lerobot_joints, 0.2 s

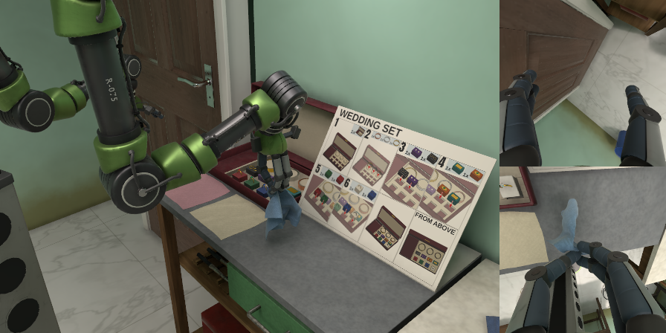R joints 29 -4 116 31 -113 94, 393 -366 959, -7 -18 -98, -36 -91 19, 0, tips 0 -11 144, 12 1 146, -12 -4 144. L joints 0 14 85 0 -110 0, 596 221 905, 48 0 -88, -88 0 -48, 126, tips 0 75 145, 12 -74 147, -12 -74 147. Torso joints 734. Camera -424 -798 1514, 75 46 -47, 51 -86 -4
{"right_j1.pos": 29.4, "right_j2.pos": -3.6, "right_j3.pos": 115.5, "right_j4.pos": 31.3, "right_j5.pos": -112.9, "right_j6.pos": 94.1, "right_grip.pos": 0, "right_thumb_x.pos": 0.0, "right_thumb_y.pos": -11.4, "right_thumb_z.pos": 143.5, "right_index_x.pos": 11.5, "right_index_y.pos": 0.5, "right_index_z.pos": 146.0, "right_middle_x.pos": -11.5, "right_middle_y.pos": -3.9, "right_middle_z.pos": 143.5, "left_j1.pos": 0.0, "left_j2.pos": 13.7, "left_j3.pos": 85.1, "left_j4.pos": 0.0, "left_j5.pos": -110.2, "left_j6.pos": -0.1, "left_grip.pos": 100, "left_thumb_x.pos": 0.0, "left_thumb_y.pos": 75.2, "left_thumb_z.pos": 145.4, "left_index_x.pos": 11.5, "left_index_y.pos": -74.1, "left_index_z.pos": 146.5, "left_middle_x.pos": -11.5, "left_middle_y.pos": -74.1, "left_middle_z.pos": 146.5, "t1.pos": 734.1}

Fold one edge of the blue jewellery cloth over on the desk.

{"right_j1.pos": 24.8, "right_j2.pos": -3.1, "right_j3.pos": 117.9, "right_j4.pos": 30.9, "right_j5.pos": -113.4, "right_j6.pos": 99.5, "right_grip.pos": 0, "right_thumb_x.pos": 0.0, "right_thumb_y.pos": -0.8, "right_thumb_z.pos": 139.2, "right_index_x.pos": 11.5, "right_index_y.pos": -9.8, "right_index_z.pos": 141.0, "right_middle_x.pos": -11.5, "right_middle_y.pos": -8.7, "right_middle_z.pos": 141.5, "left_j1.pos": 0.0, "left_j2.pos": 13.7, "left_j3.pos": 85.1, "left_j4.pos": 0.0, "left_j5.pos": -110.2, "left_j6.pos": -0.1, "left_grip.pos": 100, "left_thumb_x.pos": 0.0, "left_thumb_y.pos": 75.2, "left_thumb_z.pos": 145.4, "left_index_x.pos": 11.5, "left_index_y.pos": -74.1, "left_index_z.pos": 146.5, "left_middle_x.pos": -11.5, "left_middle_y.pos": -74.1, "left_middle_z.pos": 146.5, "t1.pos": 734.1}
